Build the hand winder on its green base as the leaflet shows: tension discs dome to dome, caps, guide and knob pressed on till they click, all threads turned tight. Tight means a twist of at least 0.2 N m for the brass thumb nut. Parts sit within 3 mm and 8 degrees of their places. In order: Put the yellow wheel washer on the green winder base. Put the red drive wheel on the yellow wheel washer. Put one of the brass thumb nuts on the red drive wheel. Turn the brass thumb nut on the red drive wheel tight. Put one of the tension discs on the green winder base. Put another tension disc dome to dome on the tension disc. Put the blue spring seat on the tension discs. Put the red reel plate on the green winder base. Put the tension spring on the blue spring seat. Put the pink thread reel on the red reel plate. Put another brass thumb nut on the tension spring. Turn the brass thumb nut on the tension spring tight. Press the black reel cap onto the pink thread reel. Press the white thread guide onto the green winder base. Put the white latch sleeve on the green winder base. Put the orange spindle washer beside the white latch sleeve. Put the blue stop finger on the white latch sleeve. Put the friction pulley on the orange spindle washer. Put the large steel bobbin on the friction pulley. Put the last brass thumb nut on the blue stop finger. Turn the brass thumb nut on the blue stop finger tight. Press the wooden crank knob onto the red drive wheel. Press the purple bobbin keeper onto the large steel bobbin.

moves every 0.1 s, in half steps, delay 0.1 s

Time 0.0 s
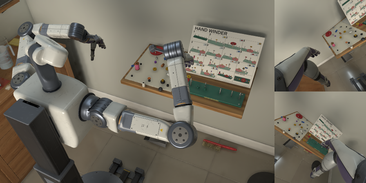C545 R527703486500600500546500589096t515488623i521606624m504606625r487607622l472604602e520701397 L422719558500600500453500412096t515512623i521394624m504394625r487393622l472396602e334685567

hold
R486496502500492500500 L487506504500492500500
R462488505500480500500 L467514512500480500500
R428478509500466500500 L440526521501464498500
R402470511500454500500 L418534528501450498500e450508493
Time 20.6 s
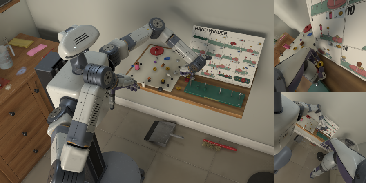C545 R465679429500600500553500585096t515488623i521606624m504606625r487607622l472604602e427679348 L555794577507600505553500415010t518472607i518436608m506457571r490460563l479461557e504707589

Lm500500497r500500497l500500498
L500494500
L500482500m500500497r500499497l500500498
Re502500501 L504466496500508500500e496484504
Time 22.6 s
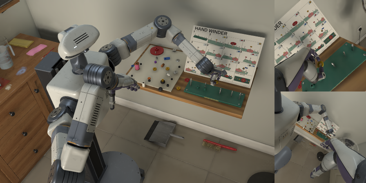C545 R465679429500600500553500585096t515488623i521606624m504606625r487607622l472604602e427679348 L589774537508600497433503426011t517472607i518436608m506455562r490457556l478458551e514697577

L520524474499528497500e506508492
L509516487498516499500
L504508496
hold
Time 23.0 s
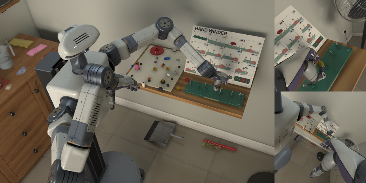C545 R465679429500600500553500585096t515488623i521606624m504606625r487607622l472604602e427679348 L593778531508600495418504442011t517472607i518436608m506455562r490457556l478458551e516699574

hold
hold
hold
L499500502496500496500
L500502504489500490500
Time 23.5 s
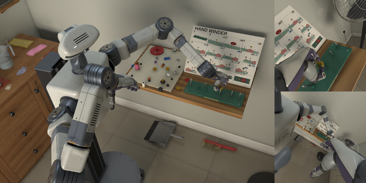C545 R465679429500600500553500585096t515488623i521606624m504606625r487607622l472604602e427679348 L594778531508600495418504443011t517472607i518436608m506455562r490457556l478458551e516699574

L500504504488500489500
L500506504
L502506501497500496500
L502508501
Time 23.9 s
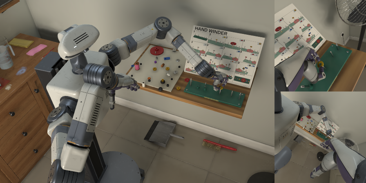C545 R465679429500600500553500585096t515488623i521606624m504606625r487607622l472604602e427679348 L594779531514598489418505443011t517472607i518436608m506455562r490457556l478458551e514700578

L501508498
L500508500
L500508500
L499510502
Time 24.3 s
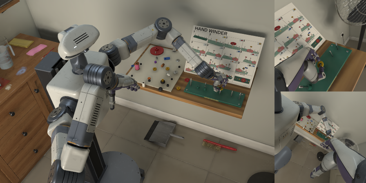C545 R465679429500600500553500585096t515488623i521606624m504606625r487607622l472604602e427679348 L594781531514598489418505443011t517472607i518436608m506455562r490457556l478458551e514701578

L500512500
L500514500
L500512500
L500512500
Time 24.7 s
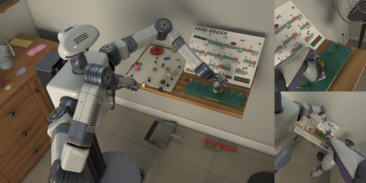C545 R465679429500600500553500585096t515488623i521606624m504606625r487607622l472604602e427679348 L594783531514598489418505443011t517472607i518436608m506455562r490457556l478458551e514702577

L500512500
L498514499
L498512499
L500512500
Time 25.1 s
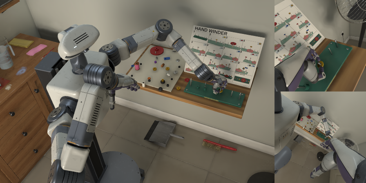C545 R465679429500600500553500585096t515488623i521606624m504606625r487607622l472604602e427679348 L594786531514598489418505443011t517472607i518436608m506455562r490457556l478458551e514703577

L500512500
L500512500
L500512500
L500514500
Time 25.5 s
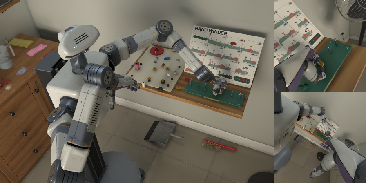C545 R465679429500600500553500585096t515488623i521606624m504606625r487607622l472604602e427679348 L594788531514598489418505443011t517472607i518436608m506455562r490457556l478458551e515704576

L500514500
L500512500e505500494
L500508500
L500506500t499497498i501505497
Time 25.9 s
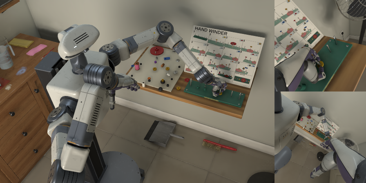C545 R465679429500600500553500585096t515488623i521606624m504606625r487607622l472604602e427679348 L594790531514598489418505443011t517472607i518436608m506455562r490457556l478458551e515705575

Lt500499499i501502499
L500502500t500501500i500499500
Lt500504500i499497500
Lt500505501i499495500
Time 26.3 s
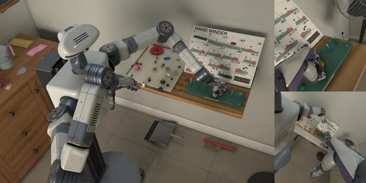C545 R465679429500600500553500585096t515488623i521606624m504606625r487607622l472604602e427679348 L594791531514598489418505443012t517472607i518436608m506455562r490457556l478458551e516705575

Lt500504500
Li500498500
hold
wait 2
L500476500t499501500
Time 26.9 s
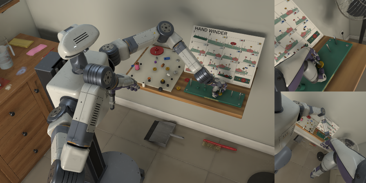C545 R465679429500600500553500585096t515488623i521606624m504606625r487607622l472604602e427679348 L594791531514598489418505443018t517476606i517431608m506455562r490457556l478458551e516705575

L500452500
L500438500t500499500m500501504r500501502l500501502
L500446500m500501506r500502506l500501503
L501466498r500501504l501503504
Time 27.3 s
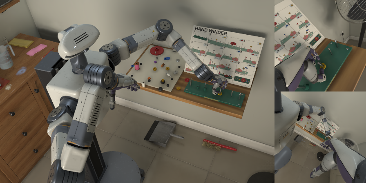C545 R465679429500600500553500585096t515488623i521606624m504606625r487607622l472604602e427679348 L594784531514598489418505443019t516477607i517431608m506455563r490457556l478459552e514702577

L502486501m500500506r500503504l501501505
Lm500500506r500502504
Ll500500503
Lm500500503
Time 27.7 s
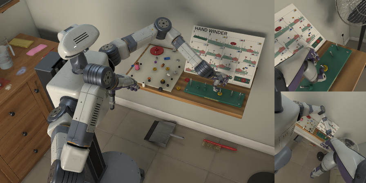C545 R465679429500600500553500585096t515488623i521606624m504606625r487607622l472604602e427679348 L594779531514598489418505443017t517476607i517431608m506456571r490460562l479461557e513701578

Lt500500501i500499502
Lt501506508i500491510m499500512
Lt501518516i501478516m499486535r500500501
Lt501529516i503469513m499463547r500499501l501500501
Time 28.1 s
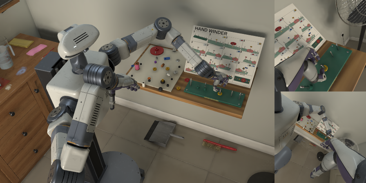C545 R465679429500600500553500585096t515488623i521606624m504606625r487607622l472604602e427679348 L594779531514598489418505443023t517479612i517425615m506457581r490461564l478461558e513701578

Lt498529508i506474505m501443537r500499501
Lt498518501i503490501m501457517r500499501
Lt498509498i504496499m501474502
Lt499504499m501488499
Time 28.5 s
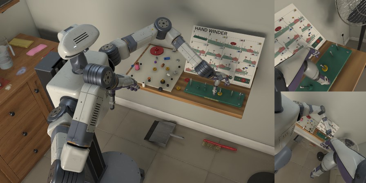C545 R465679429500600500553500585096t515488623i521606624m504606625r487607622l472604602e427679348 L594779531514598489418505443095t516509624i522396625m506403626r490460565l479461559e513701578

hold
Lm500496500
hold
hold
L500494500
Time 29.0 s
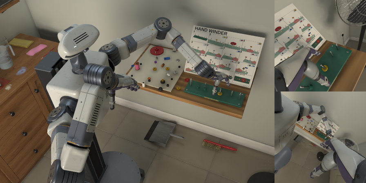C545 R465679429500600500553500585096t515488623i521606624m504606625r487607622l472604602e427679348 L594779531514598489418505443096t515513623i524399626m506393625r490460566l479461559e513701578

L500486500e501490498
L500476500e496484503
L495468502
L478464522499504502500
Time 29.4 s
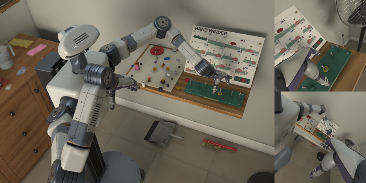C545 R465679429500600500553500585096t515488623i521606624m504606625r487607622l472604602e427679348 L594776531515598488418505443096t515512623i524399626m506393625r490460566l479461559e513699578

L455464549499508502500t500495501i500503499m500506500
L432468578499514502500t500488501i500509499m500512500
L417470593502520501500t500485501i500510500m500512500
L409474600502524501500t500487500i500511500m500512500
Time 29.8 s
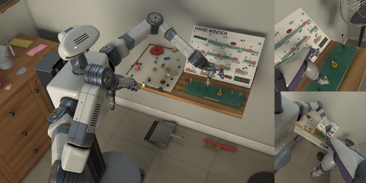C545 R465679429500600500553500585096t515488623i521606624m504606625r487607622l472604602e427679348 L582769544513598488414505450081t515501624i523407625m506404625r490460566l479461559e498700595

L403476603501526503500t500488500i500513500m500512500
L402480605501528503500t500487500i500511500m500512500
L401486607503532504500t500486500i500511500m500512500e334568557
L400492609504534504500t500488500i500511500m500512500e336572536
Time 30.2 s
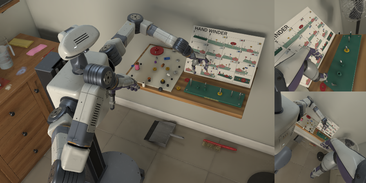C545 R465679429500600500553500585096t515488623i521606624m504606625r487607622l472604602e427679348 L566765562510599487407504465055t515488624i523419625m506417625r490460566l479461559e475708609

L400496609503536504500t500492500i500505500m500510500
L401498611505536503500t500498500i500504500m500505500
L404500615505538503500t500498500m500503500e369528494
L408504615507538504500t500498500i500504500e390522487
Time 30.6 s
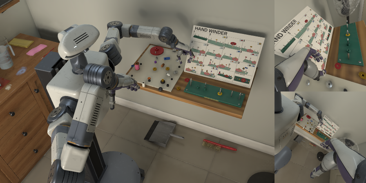C545 R465679429500600500553500585096t515488623i521606624m504606625r487607622l472604602e427679348 L546764584505599488401503488036t515479624i523427626m506428625r490460566l479461559e444719614

L412508617507538504500t500499500i500501500e410520484
L415514619508538502500e429518482
L421516621508536502500e450520484
L424520623507536499500
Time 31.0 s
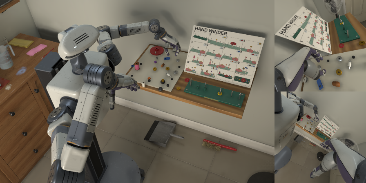C545 R465679429500600500553500585096t515488623i521606624m504606625r487607622l472604602e427679348 L529766607501600492401502513034t515478624i523429626m506429625r490460566l479461559e425723611

L428524625507534499500
L432530620507530499500
L439532617509528500500
L449534604506524501500
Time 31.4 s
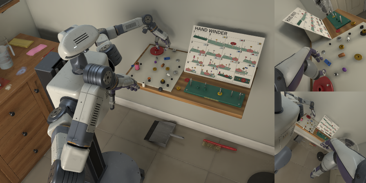C545 R465679429500600500553500585096t515488623i521606624m504606625r487607622l472604602e427679348 L513772635500600497407501536034t515478624i523429626m506429625r490460566l479461559e421727609

L460534587506520501500
L475532563504514500500
L486526540504510500500
L495514518
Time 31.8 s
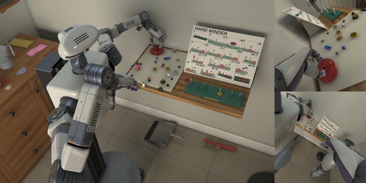C545 R465679429500600500553500585096t515488623i521606624m504606625r487607622l472604602e427679348 L508777648500600499411501545034t515478624i523429626m506429625r490460566l479461559e425728610

hold
L500500500
hold
hold
L502512501
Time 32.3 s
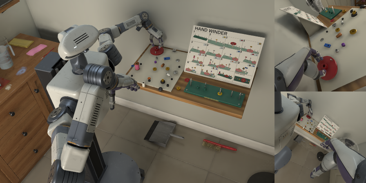C545 R465679429500600500553500585096t515488623i521606624m504606625r487607622l472604602e427679348 L507778649500600500412500547034t515478624i523429626m506429625r490460566l479461559e427728610

L502524501
L502528501
L500524500
L500516500
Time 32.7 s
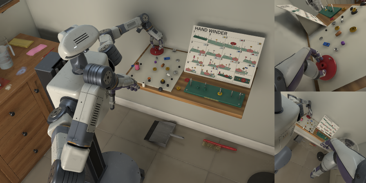C545 R465679429500600500553500585096t515488623i521606624m504606625r487607622l472604602e427679348 L507782649500600500411500547034t515478624i523429626m506429625r490460566l479461559e428729610

L500510500
L500504500
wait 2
Lt500495500i500506500m500505500
hold
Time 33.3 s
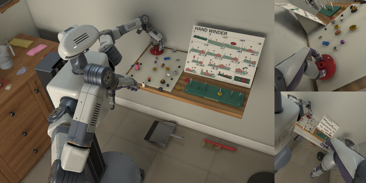C545 R465679429500600500553500585096t515488623i521606624m504606625r487607622l472604602e427679348 L507784649500600500411500547034t515478624i523429626m506429625r490460566l479461559e428730610

Li500506500m500505500
Lt500496500i500506500m500505500
Lt499496500i500506500m500505500
Lt499496500i500506500m500505500
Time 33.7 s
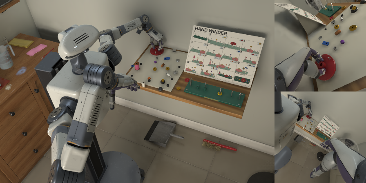C545 R465679429500600500553500585096t515488623i521606624m504606625r487607622l472604602e427679348 L507784649500600500411500547022t516473624i524436626m506435625r490460566l479461559e428730610

Lt500497499i500503499m500501499
Lt501488497i499506498m500504498r500500498l500500498
Lt502480494i498509496m500508496r500500497
Lt502478493i498511496m500510496l501500497
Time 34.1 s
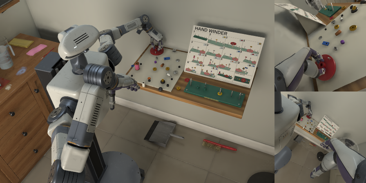C545 R465679429500600500553500585096t515488623i521606624m504606625r487607622l472604602e427679348 L507784649500600500411500547019t515472624i524438626m506437625r490460565l479461559e428730610

Lt502478493i498513496m499511496r500500497
Lr500500497l501499497
Li498512496
Lt502482494i498510497m500508497r500500497l500500498
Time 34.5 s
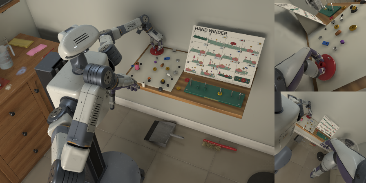C545 R465679429500600500553500585096t515488623i521606624m504606625r487607622l472604602e427679348 L507784649500600500411500547017t515471624i524439626m506438625r490460561l479461556e428730610

Lt502485495i498508497m501506497l500500498
Lr500499497l500500498
L500490500i498509497l500499498
L500476500
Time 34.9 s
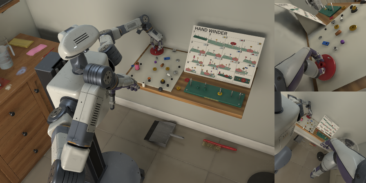C545 R465679429500600500553500585096t515488623i521606624m504606625r487607622l472604602e427679348 L507784649500600500411500547018t515471624i524439626m507438625r490459558l479460553e428730610

L510462480t502483495i498510497m499508497r499499499l500499499
L524452452t502481495l500499499
L541444420t503479493i498511496m499509496r499499499e481494497
L553440395498500499500t503478493i498512496m500510496r500499499l500499499
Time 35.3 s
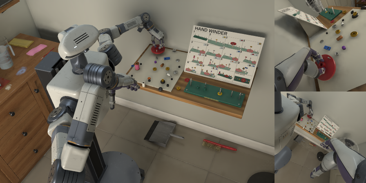C545 R465679429500600500553500585096t515488623i521606624m504606625r487607622l472604602e427679348 L510777644500600500412500547017t515471624i524438626m506438625r490458557l478459551e426728610

L560442380498502499500
L565446376r500499499
L567450377498502499500
L571454377496502500500
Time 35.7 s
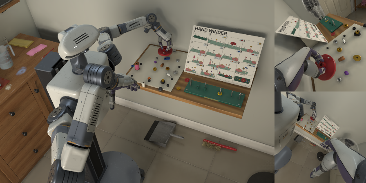C545 R465679429500600500553500585096t515488623i521606624m504606625r487607622l472604602e427679348 L522766621500600500412500547017t516471624i524439626m506438625r490457556l478458551e425726610

L573460378496504500500e554484514
L578464380496506498500e565484513
L582468382496506498500e580480511
L588474383496506498500e594468509
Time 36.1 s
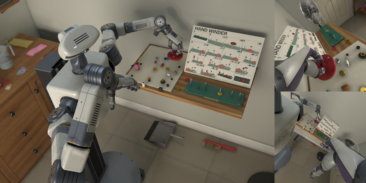C545 R465679429500600500553500585096t515488623i521606624m504606625r487607622l472604602e427679348 L537759597500600498413501550017t516471624i524439626m506438625r490457556l478458551e434722613

L594480386498506499500e606464504
L596486389498506499500e614458497
L600492391498508499500e621454487
L601502394498508499500
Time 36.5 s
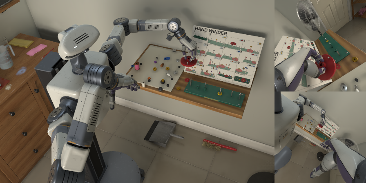C545 R465679429500600500553500585096t515488623i521606624m504606625r487607622l472604602e427679348 L555755574500600496416502554017t516471624i524438626m506438625r490457556l478458551e455715614

L604506396499508497500
L602514395499508497500
L600524396500508496500e620458440
L594534398502508496500e619462428
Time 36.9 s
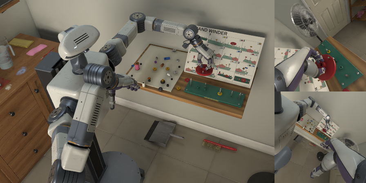C545 R465679429500600500553500585096t515488623i521606624m504606625r487607622l472604602e427679348 L578758550500600496419503559017t516471624i524438626m506438625r490457556l478458551e486703604

L584542408502506496500
L570548419502504496500
L548546441502502496500
L528538463502502496500
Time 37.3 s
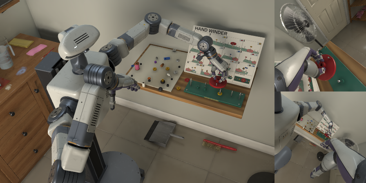C545 R465679429500600500553500585096t515488623i521606624m504606625r487607622l472604602e427679348 L591766535501600497421503562017t516471624i524438626m506438625r490457556l478458551e501700593

L511524483502502496500
hold
hold
hold
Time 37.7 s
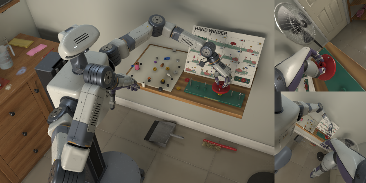C545 R465679429500600500553500585096t515488623i521606624m504606625r487607622l472604602e427679348 L593771531503600498422504563017t516471624i524438626m506438625r490457556l478458551e506701588

hold
L502498501
L504498502504506502500
L504500502504508504500
L502502501503506504500
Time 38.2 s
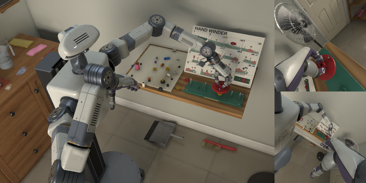C545 R465679429500600500553500585096t515488623i521606624m504606625r487607622l472604602e427679348 L594771531502600498423503564017t516471624i524438626m506438625r490457556l478458551e506701587

L501504498t501479493
L500504500
L500504500
L500506500
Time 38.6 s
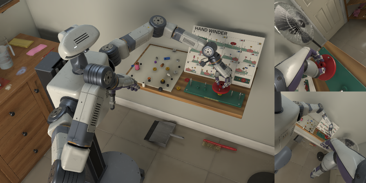C545 R465679429500600500553500585096t515488623i521606624m504606625r487607622l472604602e427679348 L594772531501600499425501566017t516471624i524439626m506438625r490457556l478458551e507702586

L498506499
L498508499
L500508500
L500510500
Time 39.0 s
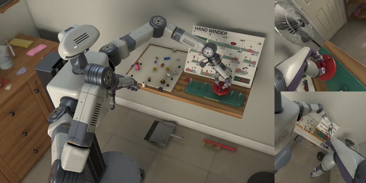C545 R465679429500600500553500585096t515488623i521606624m504606625r487607622l472604602e427679348 L594774531501600499425501566017t516471624i524439626m506438625r490457556l478458551e507703586

L500510500
L498512499
L500510500
L500510500
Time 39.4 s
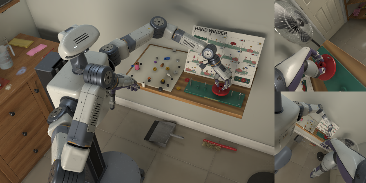C545 R465679429500600500553500585096t515488623i521606624m504606625r487607622l472604602e427679348 L594776531501600499425501566017t516471624i524439626m506438625r490457556l478458551e508703586

L500510500
L499512502
L499512502e503498495
L500512500
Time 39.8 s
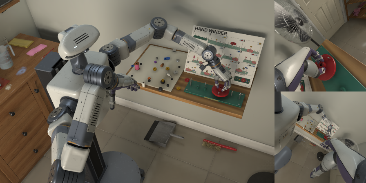C545 R465679429500600500553500585096t515488623i521606624m504606625r487607622l472604602e427679348 L594778531501600499425501566017t516471624i524438626m506438625r490457556l478458551e508704585

L500510500
L499510502
L500510500
L500508500
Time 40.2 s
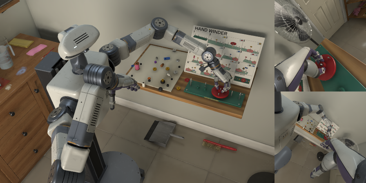C545 R465679429500600500553500585096t515488623i521606624m504606625r487607622l472604602e427679348 L594781531501600499425501566017t516471624i524438626m506438625r490457556l478458551e509704585

L500506500t500486496i498508497m500506498
Lt500497499i500502499m500501499
Lt500502500i500498500m500499500
Lt500503500i500497500m500497500
